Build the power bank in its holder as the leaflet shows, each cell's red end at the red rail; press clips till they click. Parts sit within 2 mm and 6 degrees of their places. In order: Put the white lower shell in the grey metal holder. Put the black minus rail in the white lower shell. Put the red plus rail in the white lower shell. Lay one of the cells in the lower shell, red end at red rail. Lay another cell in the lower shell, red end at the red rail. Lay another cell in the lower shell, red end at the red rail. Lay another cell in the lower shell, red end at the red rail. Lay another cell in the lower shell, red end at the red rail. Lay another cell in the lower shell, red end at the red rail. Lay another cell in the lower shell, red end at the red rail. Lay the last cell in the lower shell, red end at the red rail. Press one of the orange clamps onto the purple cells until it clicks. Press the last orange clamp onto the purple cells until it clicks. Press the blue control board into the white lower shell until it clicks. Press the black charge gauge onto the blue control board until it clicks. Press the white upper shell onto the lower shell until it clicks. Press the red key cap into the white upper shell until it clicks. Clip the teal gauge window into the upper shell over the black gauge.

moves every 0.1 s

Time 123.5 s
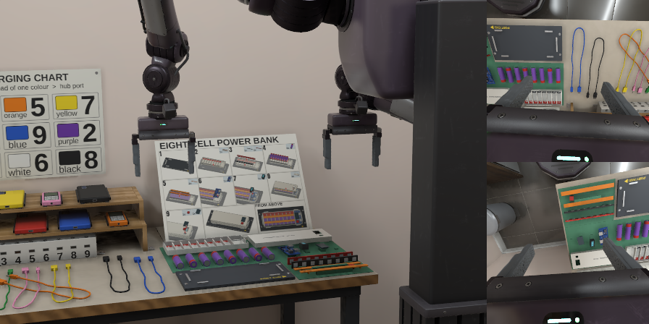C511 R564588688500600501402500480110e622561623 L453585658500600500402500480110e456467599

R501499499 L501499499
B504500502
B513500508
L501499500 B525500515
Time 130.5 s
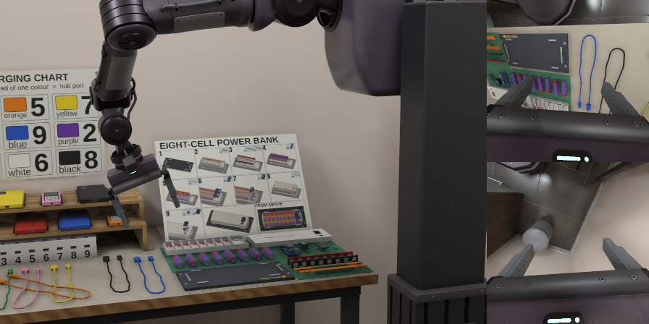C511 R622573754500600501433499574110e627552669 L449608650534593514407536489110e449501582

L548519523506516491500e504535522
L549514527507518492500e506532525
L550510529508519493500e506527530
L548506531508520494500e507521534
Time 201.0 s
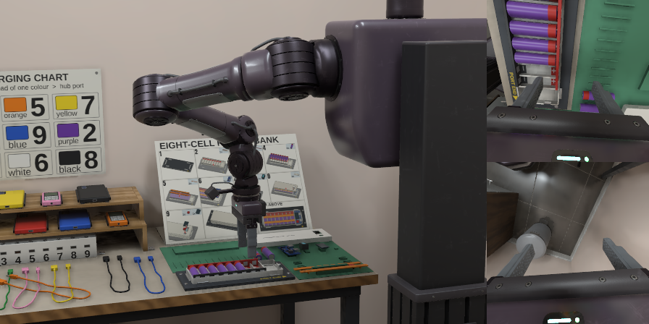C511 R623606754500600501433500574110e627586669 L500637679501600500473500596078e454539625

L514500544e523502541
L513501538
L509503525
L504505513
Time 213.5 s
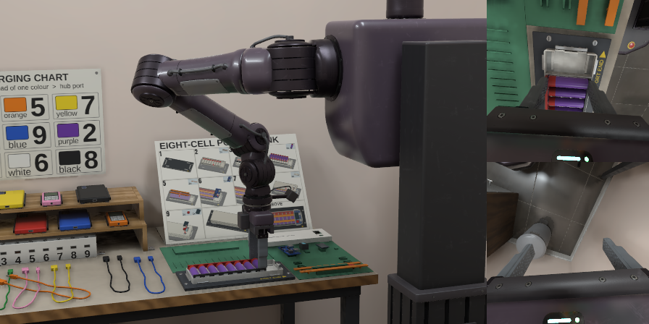C511 R623606754500600501433499574110e626586669 L506640664500600500527500404064e455529629

hold
hold
hold
hold
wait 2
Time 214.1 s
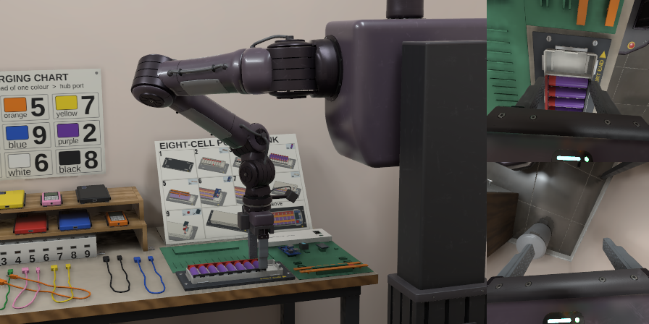C511 R623606754500600501433499574110e626586669 L506640664500600500527500404072e455529629

L502494499500496500500
L503490499500489500460
L506491500500476500460
L510495501500463500460
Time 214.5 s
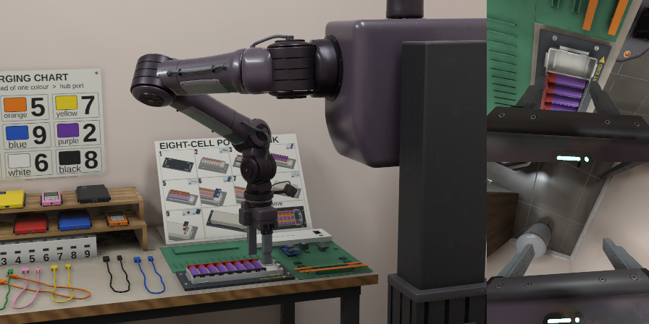C511 R623606754500600501433499574110e626586669 L507637664500600500546500411072e454529629

L512498500500455500500e506505509
L513499501500452500500
L513499501500450500460
L512500500500449500463
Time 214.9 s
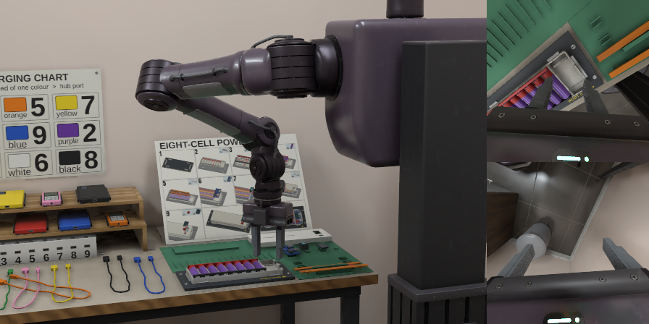C511 R623606754500600501433499574110e627586669 L513637665500600500593500465041e456533632

L512499501500449500500
L513499501500450500500
L513500501500450501500e507508510
L513500501500449501500e508509510
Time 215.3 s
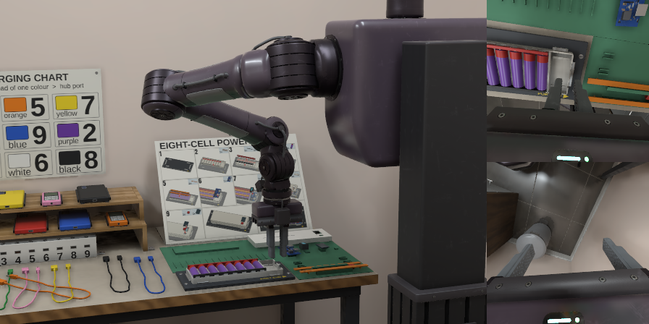C511 R623606754500600501433499574110e627586669 L518637666500600500591500541018e459537635

L513499501500449500500e507510507
L513499500500450500500e507511506
L513499501500450500500e508510507
L512500501500450500500e508509507
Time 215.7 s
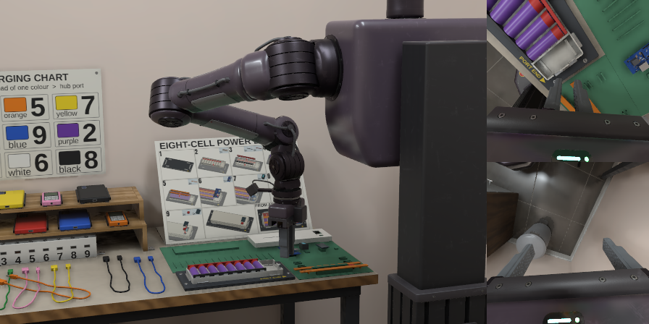C511 R623606754500600501433499574110e627586669 L524637667500600500536500593018e462542637

L511502500500453500500
L510504500500459500500e508507507
L507508500500473500500e507502508
L503510500500486500500e505500506
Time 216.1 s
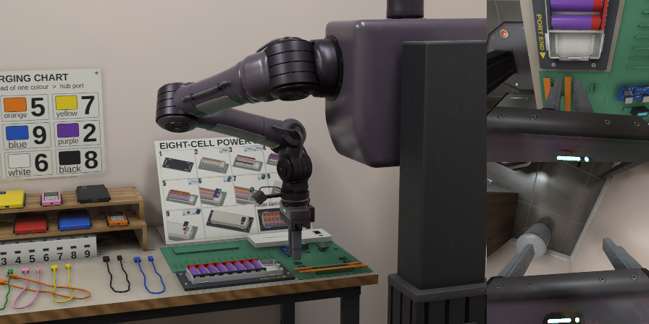C511 R623606754500600501433499574110e627586669 L528639668500600500478500597018e464544640

L501507499
hold
hold
hold
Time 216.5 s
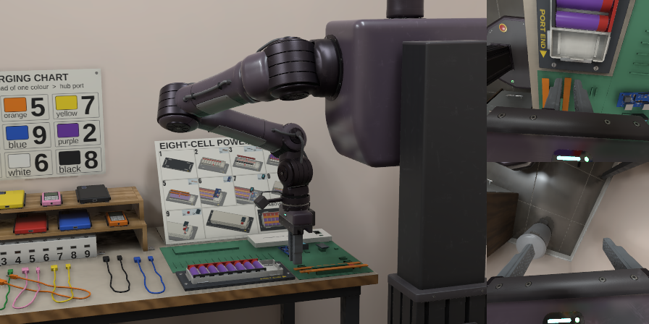C511 R623606754500600501433499574110e627586669 L528641668500600500473500596018e465545641

L501503499
L501508499
L500509499
L500507499
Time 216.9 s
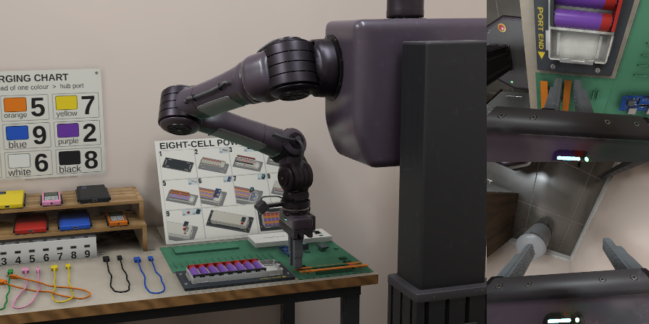C511 R623606754500600501433499574110e627586669 L528644668500600500473501596018e466546641

L500505499
L500503499
hold
hold
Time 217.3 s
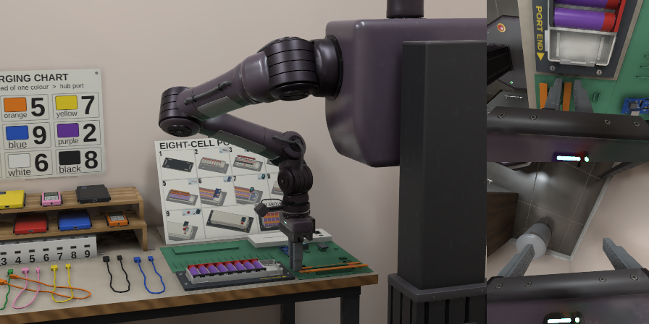C511 R623606754500600501433499574110e627586669 L528646668500600500473501596018e466547641

L500499500501500500482
hold
L500500499
hold
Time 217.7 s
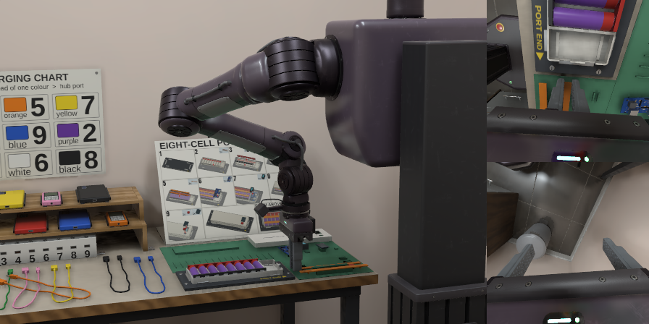C511 R623606754500600501433499574110e627586669 L528646668500600500473500596011e466547640

hold
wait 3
L500492499
L498485498
L488479497
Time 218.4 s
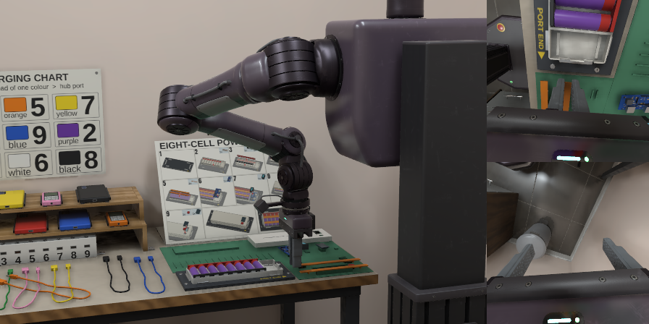C511 R623606754500600501433499574110e627586669 L528642668500600500473500596011e465545640

L476477495
L463484494
L454493493
L451498492e479485463
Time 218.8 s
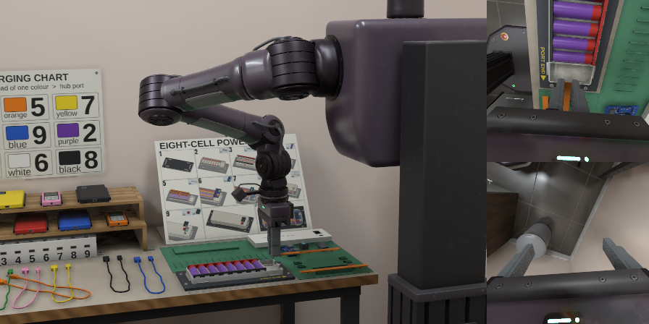C511 R623606754500600501433499574110e626586669 L513635665500600500473500596011e455539627

L450500492e482485462
L451500492
L451499492
L451499492
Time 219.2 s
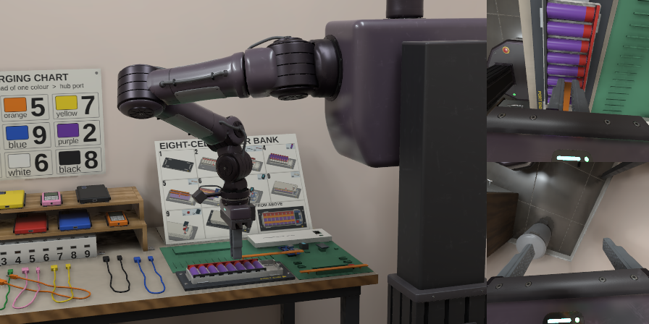C511 R623606754500600501433499574110e626586669 L490636661501600500473500596011e449533609

L452500493
L456501493
L463501493
L476503496
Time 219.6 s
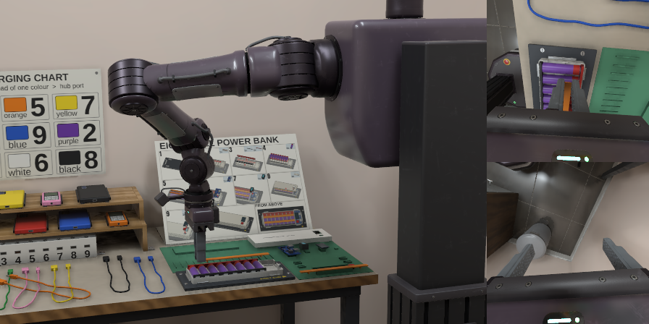C511 R623606754500600501433499574110e626586669 L470636657501600500473500596011e447530597

L487505498
L496503498
L500500499
hold
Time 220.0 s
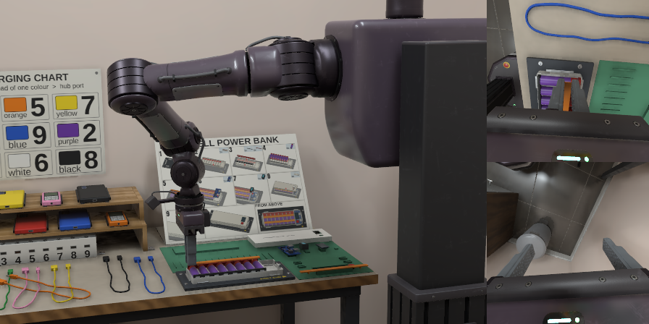C511 R623606754500600501433499574110e627586669 L467638657500600500473500596011e447530596

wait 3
L502499500
hold
L502499500
hold
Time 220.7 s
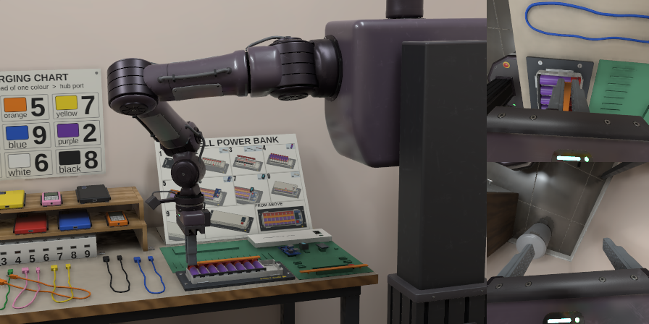C511 R623606754500600501433500574110e627586669 L467638657500600500473500596011e447530596

hold
L501501499
L501502499
L501503499
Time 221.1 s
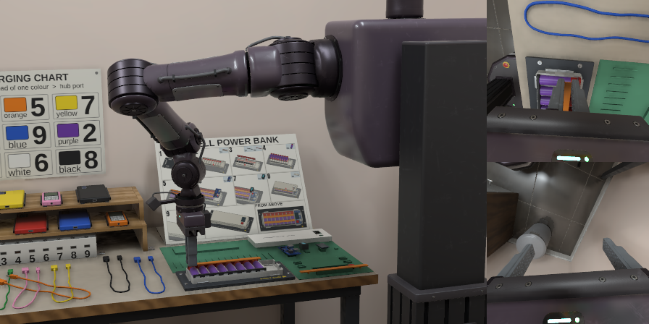C511 R623606754500600501433499574110e627586669 L467639657500600500473500596011e447530596

L501504499500500500510
L501503499500500500506
hold
hold
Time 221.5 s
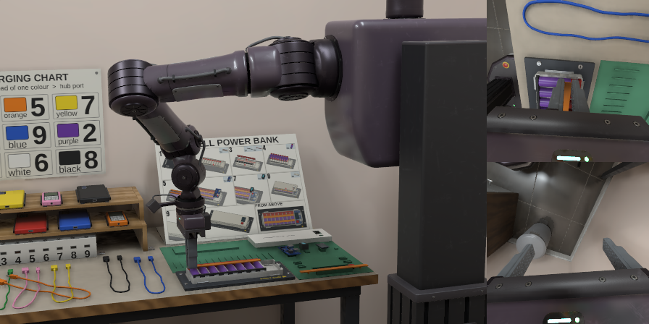C511 R623606754500600501433499574110e626586669 L467640657501600500473500596013e448530597

hold
hold
hold
hold
L506499500
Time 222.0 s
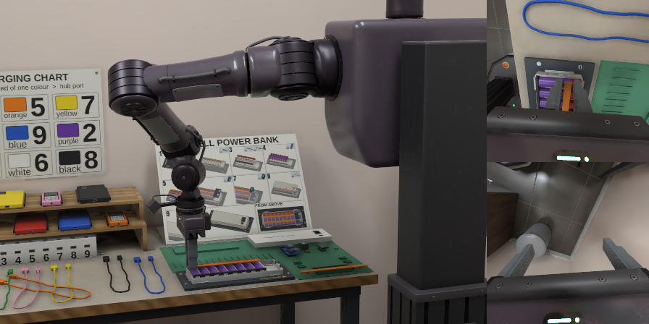C511 R623606754500600501433500574110e627586669 L467640657501600500473500596017e448530597

L513498502
L522498505
L529498506e502502521
L531499507
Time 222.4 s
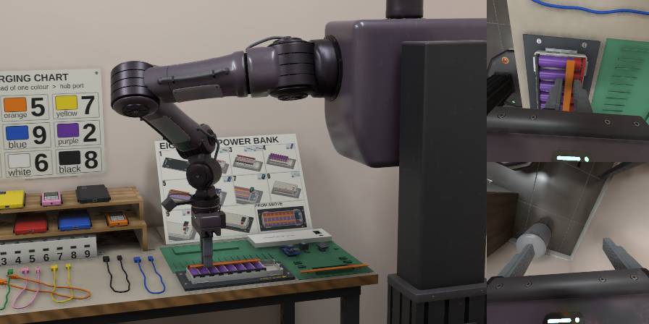C511 R623606754500600501433500574110e627586669 L478639660501600500473500596017e448531602

L529499507
L522500504
L514500502
L507500500
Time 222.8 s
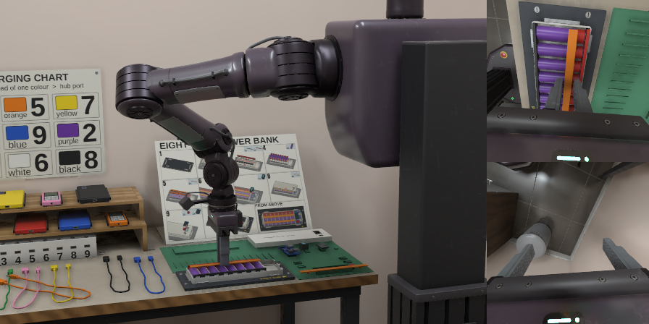C511 R623606754500600501433499574110e627586669 L486640662500600500473500596017e449533609

hold
hold
L500499500500500500483
hold
hold
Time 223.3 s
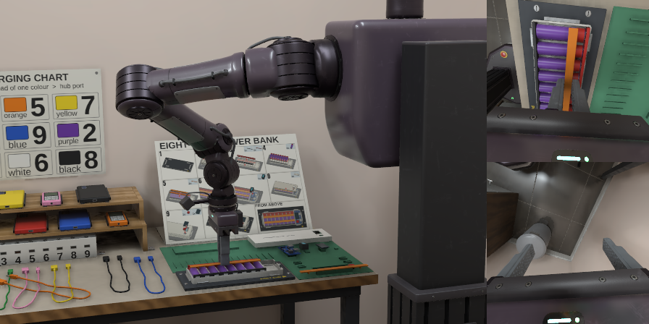C511 R623606754500600501433500574110e626586669 L486640662501600500473500596011e449533609

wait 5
L500500498
hold
hold
hold
hold
L501500499
L501503499
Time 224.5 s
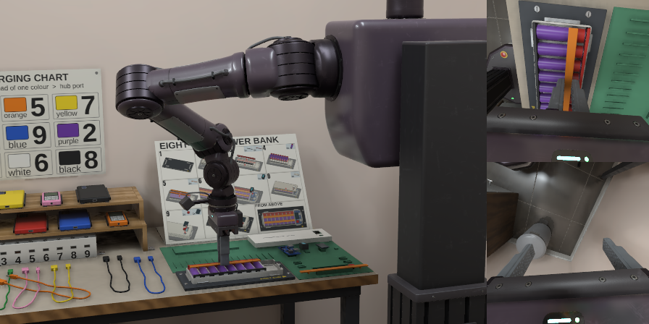C511 R623606754500600501433499574110e627586669 L486640662500600500473500596011e449533609

L501505499
L501508499
L501510499
hold
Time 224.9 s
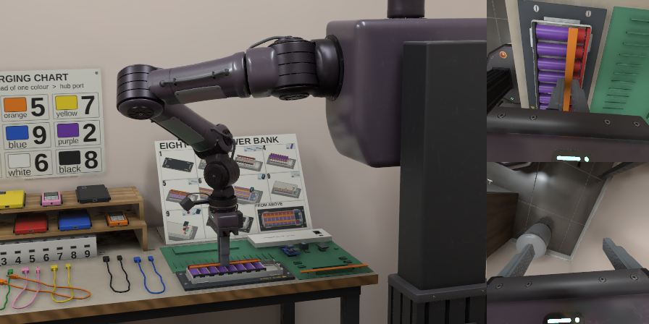C511 R623606753500600501433499574110e626586669 L486640662500600501473499596011e449534609

L500509499
hold
hold
L500503499
L500498498
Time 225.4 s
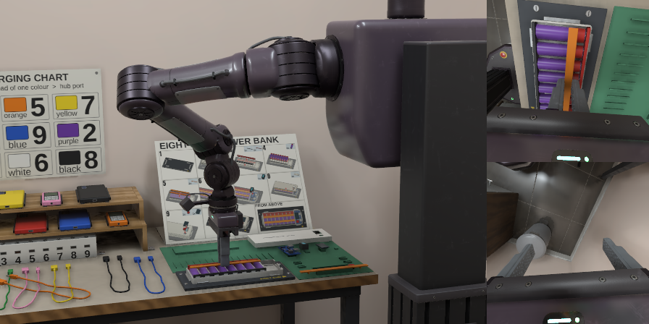C511 R623606754500600501433500574110e627586669 L486640662500600500473500596011e449534609

L500497499
L501496499
hold
hold
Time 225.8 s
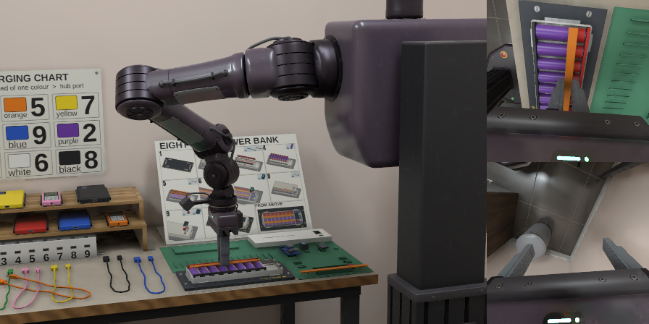C511 R623606754500600501433499574110e627586669 L486640662500600500473500596011e449534609

hold
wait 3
L501497499
hold
hold
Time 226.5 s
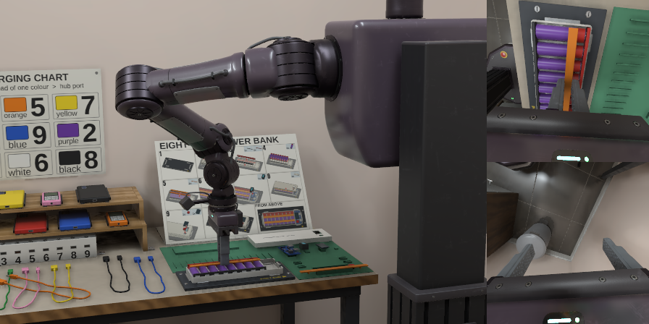C511 R623606754500600501433499574110e626586669 L486640662500600500473500596011e449533609

hold
L501499500
L501501500500500500510
L501501499500500500506
hold
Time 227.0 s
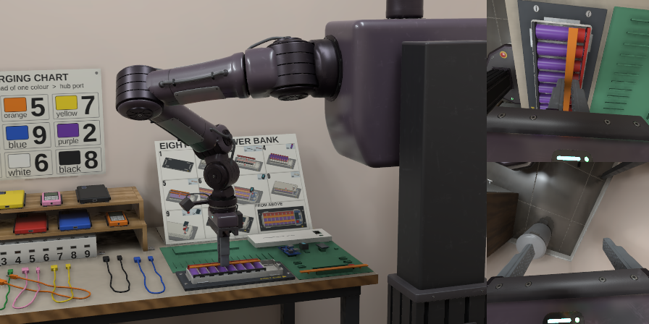C511 R623606754500600501433499574110e626586669 L486640662500600500473500596011e449534609

hold
hold
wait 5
L500500499
hold
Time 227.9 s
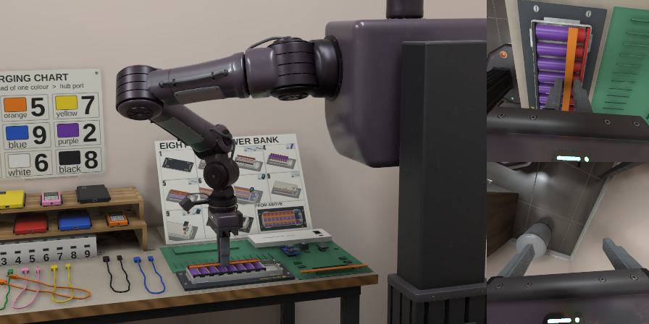C511 R623606754500600501433499574110e627586669 L486640662500600500473500596017e449534609

L501500499
hold
hold
L504495499
L509490499
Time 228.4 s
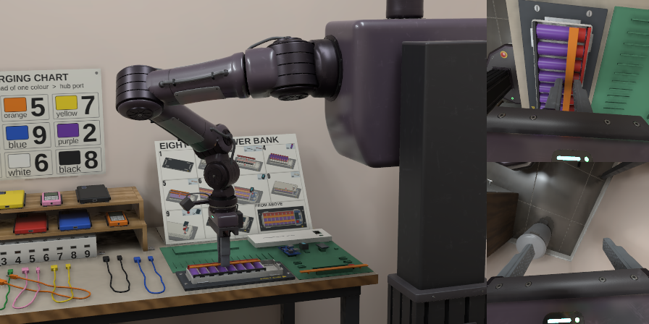C511 R623606754500600501433499574110e626586669 L486640662500600500473500596017e449534609

L521490499
L535494499
L544497499
L549499500e514509538
